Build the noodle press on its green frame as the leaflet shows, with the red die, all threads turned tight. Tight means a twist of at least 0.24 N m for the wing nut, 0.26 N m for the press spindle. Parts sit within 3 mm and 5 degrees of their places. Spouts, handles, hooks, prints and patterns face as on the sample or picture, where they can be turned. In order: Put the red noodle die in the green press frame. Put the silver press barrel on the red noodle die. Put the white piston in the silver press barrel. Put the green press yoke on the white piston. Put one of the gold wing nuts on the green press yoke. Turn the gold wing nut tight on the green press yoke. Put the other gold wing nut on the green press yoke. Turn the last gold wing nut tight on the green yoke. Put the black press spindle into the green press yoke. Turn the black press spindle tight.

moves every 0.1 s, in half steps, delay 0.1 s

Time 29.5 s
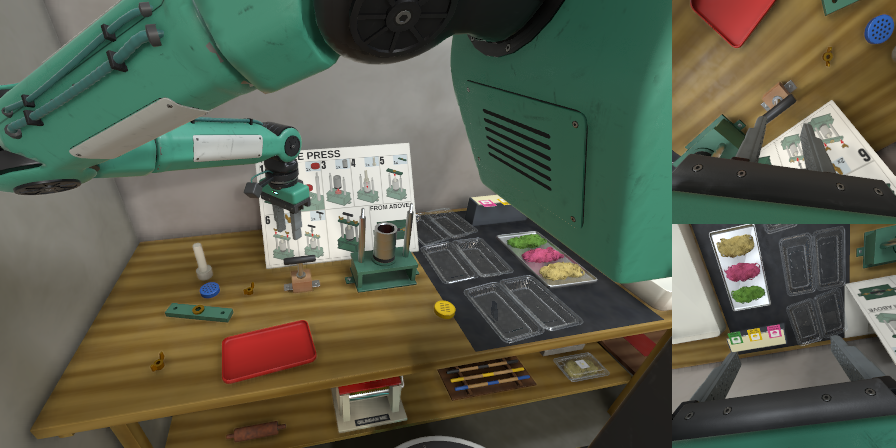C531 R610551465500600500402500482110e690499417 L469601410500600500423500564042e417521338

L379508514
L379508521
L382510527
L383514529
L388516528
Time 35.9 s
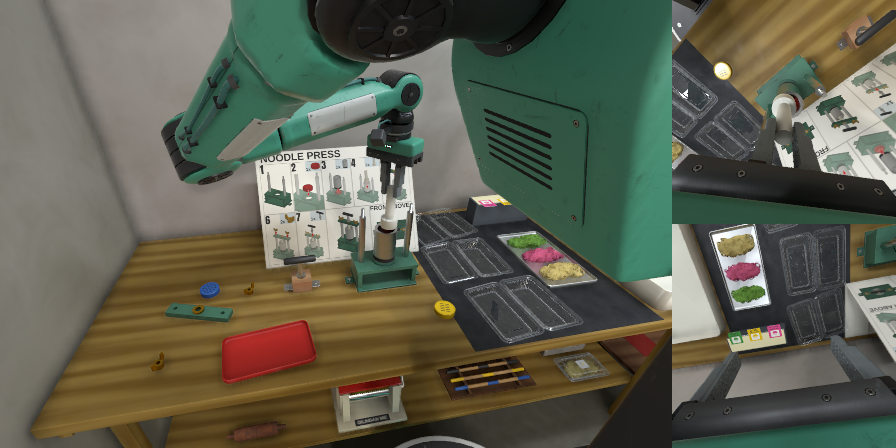C531 R610551465500600500402500482110e690499417 L527580419499600499423500564020e446535376

hold
hold
hold
hold
hold
L496500498
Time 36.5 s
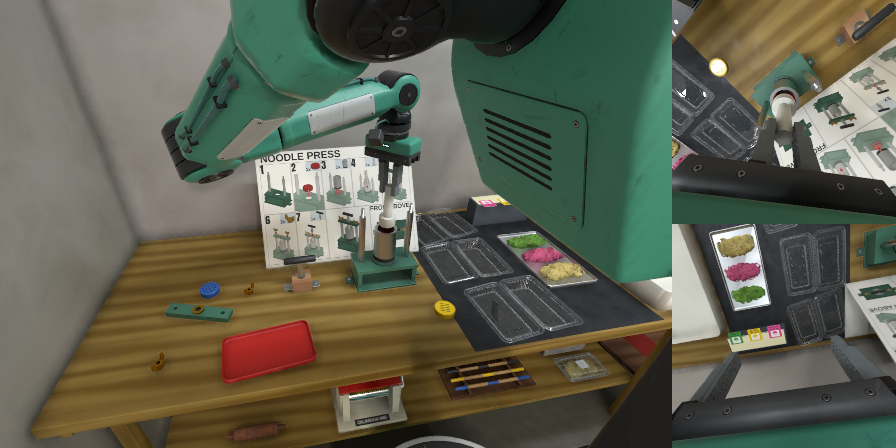C531 R610551465500600500402500482110e690499417 L527580420500600500423500564020e446535377

L495500496
hold
L499498497
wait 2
L500506500
L500516500
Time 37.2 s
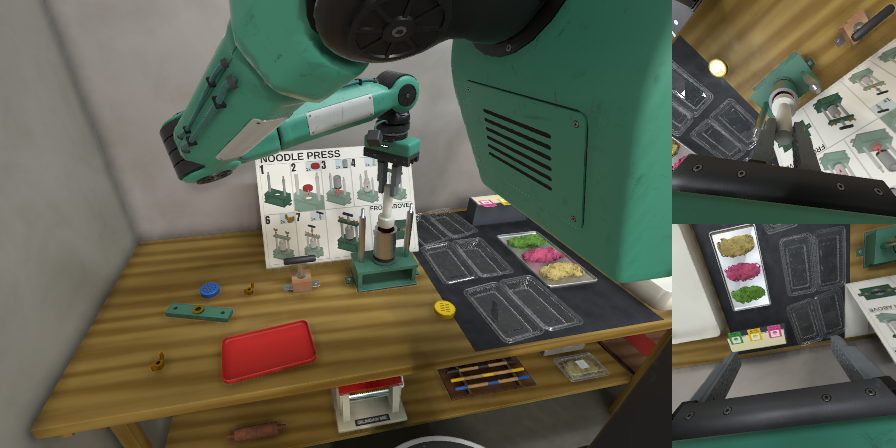C531 R610551465500600500402500482110e690499417 L526580420500600500423500564020e446535376

L501520498
L501520498
L499524497
L499532497
L499544497
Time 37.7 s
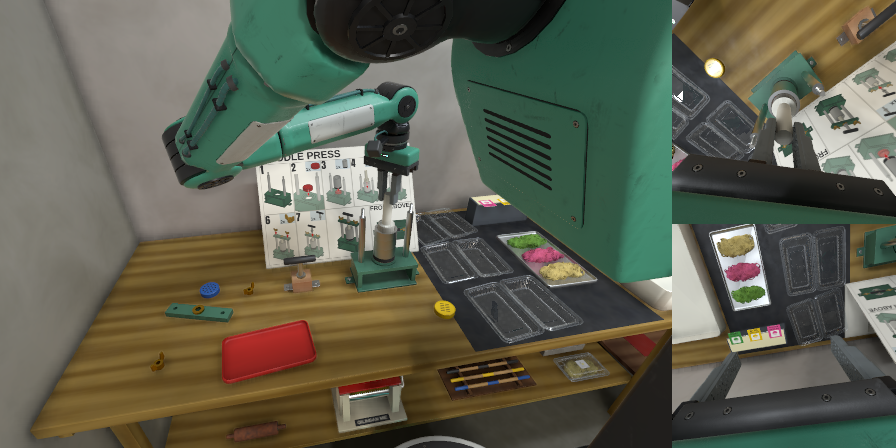C531 R610551465500600500402500482110e690499417 L526586420500600500424500564020e447537375

L499552497
L497552496e504512491
L499546497e504510493
L498532499e504508495
L499518497
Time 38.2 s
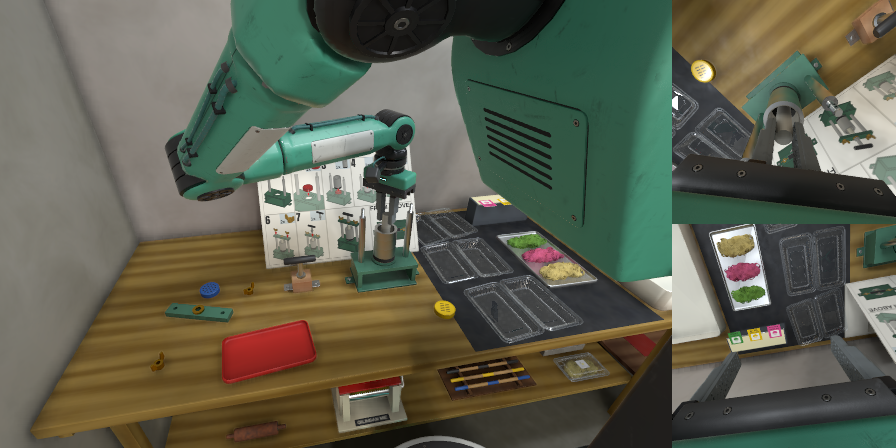C531 R610551465500600500402500482110e690499417 L526600420500600499424500564020e448541372

L499506497
hold
hold
L499498497500500500516
hold
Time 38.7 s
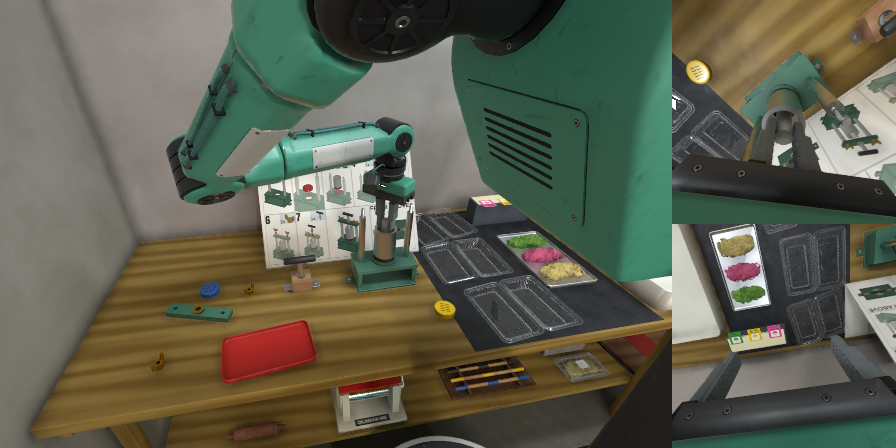C531 R610551465500600500402500482110e690499417 L526602420500600500424500564020e448542372

hold
hold
L498496499
L499482497
L501466489500502500500
L507458459500510500500
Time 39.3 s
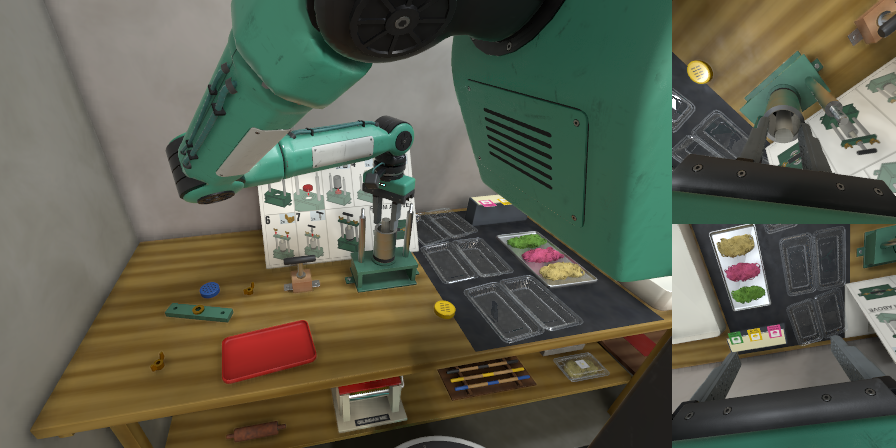C531 R610551465500600500402500482110e690499417 L526601420500600500424500564036e448542372

L510460425500520500500
L494478403500524500500
L467500399500526500514
L430516421500526500500
L399522451500526500500
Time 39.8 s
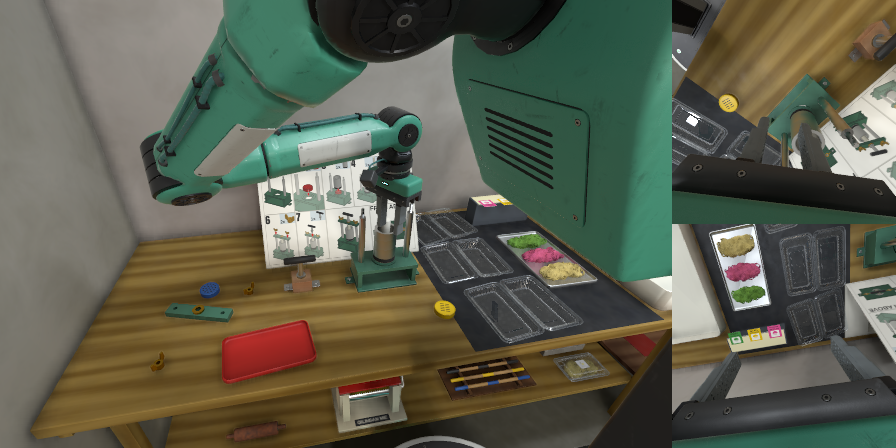C531 R610551465500600500402500482110e690499417 L524594400500600500436500577040e440539364

L386524469500526500500e418438422
L382522478500524500500
L383522485500522500500
L383522489499520502500
L382522491501520503500
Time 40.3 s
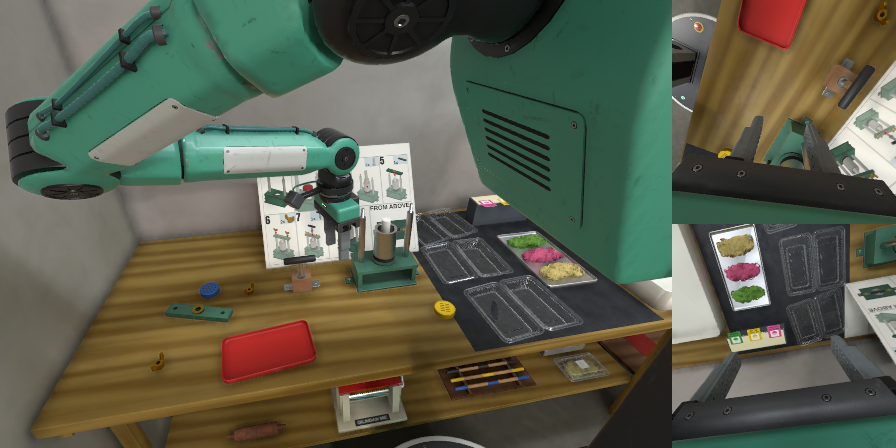C531 R610551465500600500402500482110e690499417 L494600391500600500456500590050e419523342

L381522493502522501500
L381522493500520500500
L383522494500520500500
L385524495502522501500
L385528495501522503500
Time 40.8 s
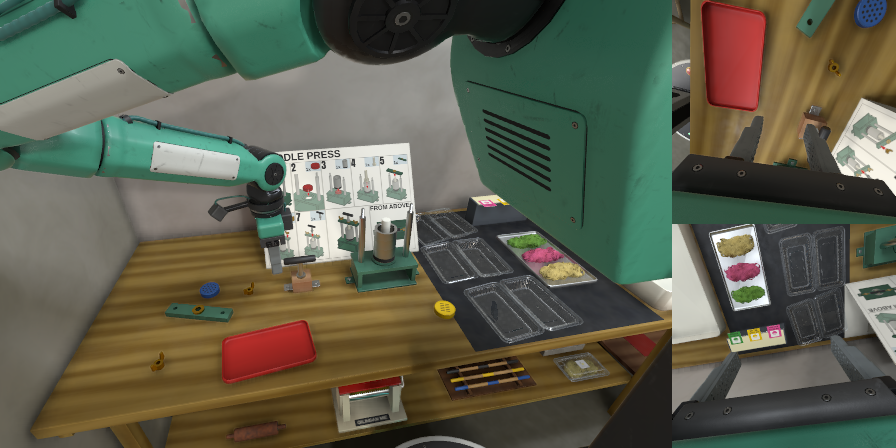C531 R610551465500600500402500482110e690499417 L460607389500600500475501597050e411509324

L387532494501520503500
L394536495500522500500
L400544495500522500500
L405552494501522503500e502508510
L422562495501522503500
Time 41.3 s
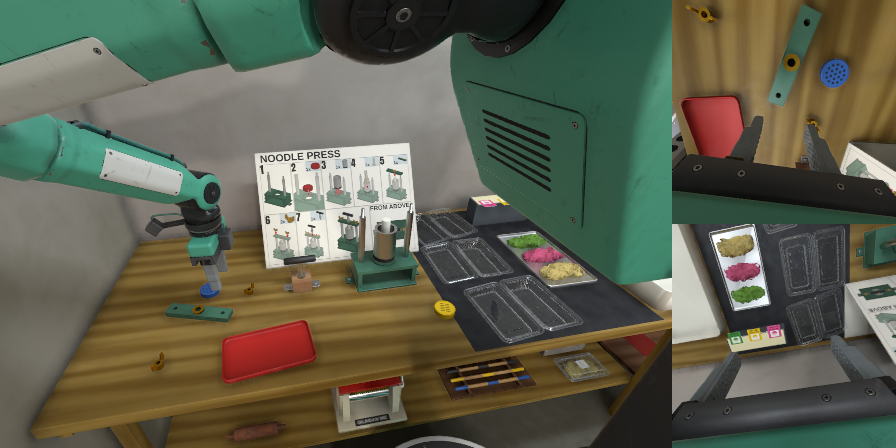C531 R610551465500600500402500482110e690499417 L429617388501600500495501600050e409504318

L441568498502522501500
L466560497502516501500
L487540498501510503500
L498518499
hold
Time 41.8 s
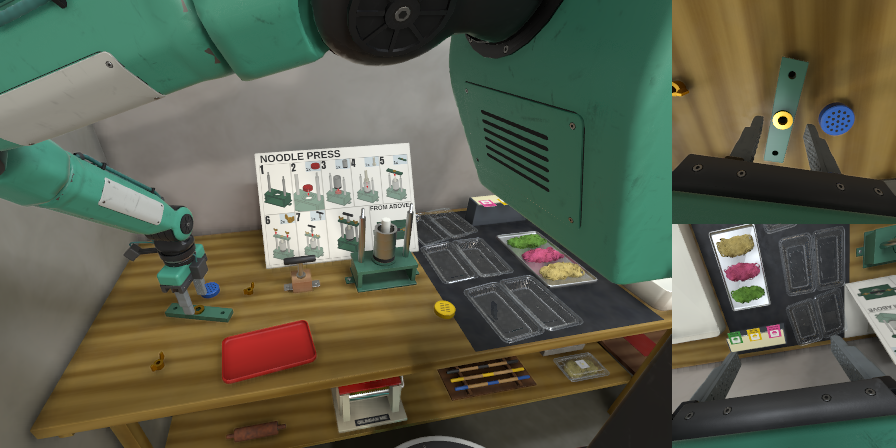C531 R610551465500600500402500482110e690499417 L415632387500600500511500599050e411511323

L501496498500500500500
hold
hold
L503498499
hold
L505496498
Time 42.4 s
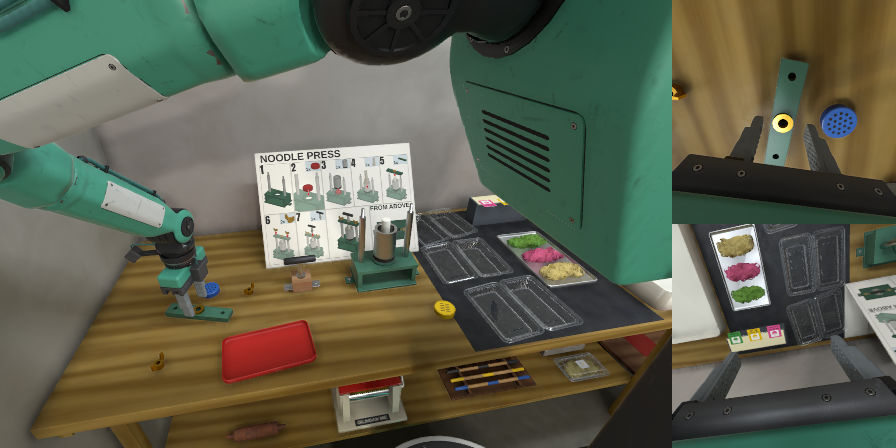C531 R610551465500600500402500482110e690499417 L415634387500600500513500599050e411512323

L507496499
hold
hold
hold
L499510497
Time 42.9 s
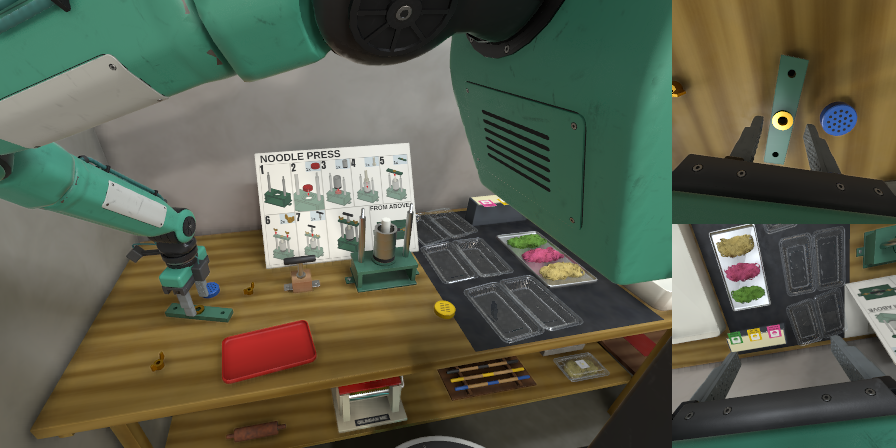C531 R610551465500600500402500482110e690499417 L416634387500600500513500599050e411512323

L497522496
L499526497
L501524498
L502516496
L504508497
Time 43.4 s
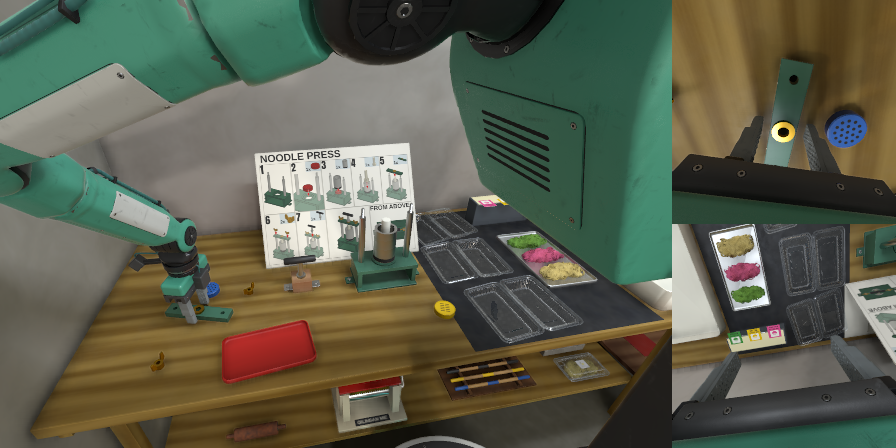C531 R610551465500600500402500482110e690499417 L415640387500600500513500599050e412515325

hold
hold
L500498500500500500465
hold
hold
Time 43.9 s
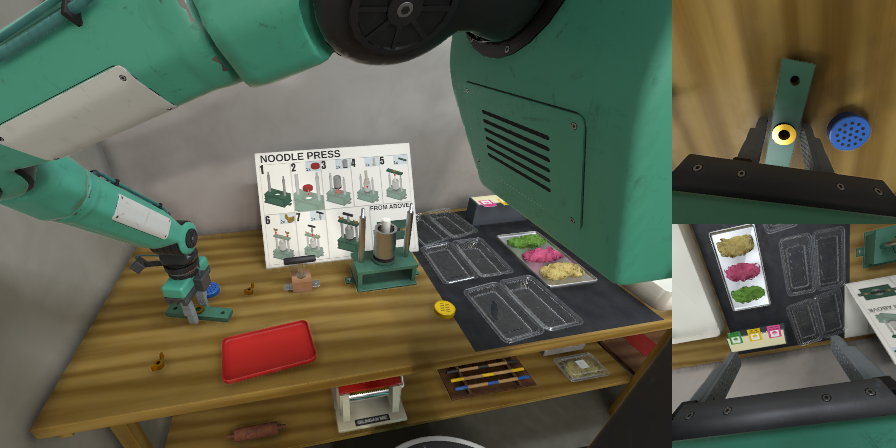C531 R610551465500600500402500482110e690499417 L415641387500600500513500599031e413516326

hold
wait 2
L504478497
L505454498500498500500
L515422501500496500500
L531398504500494500500
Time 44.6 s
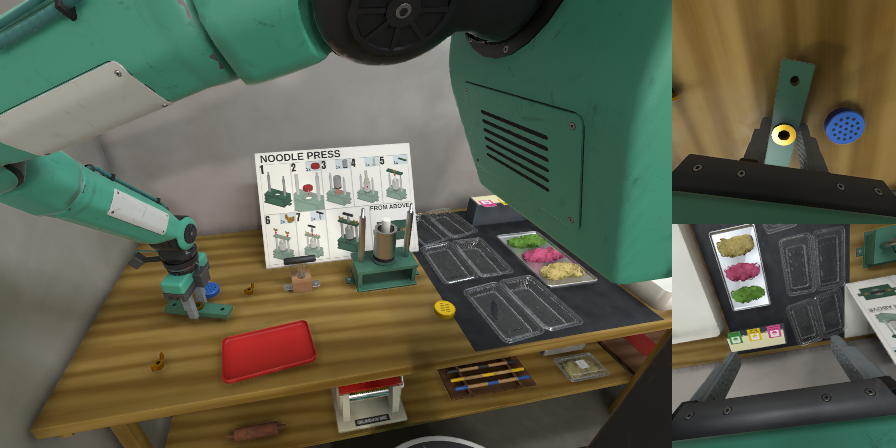C531 R610551465500600500402500482110e690499417 L415638387500600500512500599031e412513324

L551388509500492500500
L572394513500492500500
L587408518500492500500
L597420521500492500500
L605430522499492497500e502502528
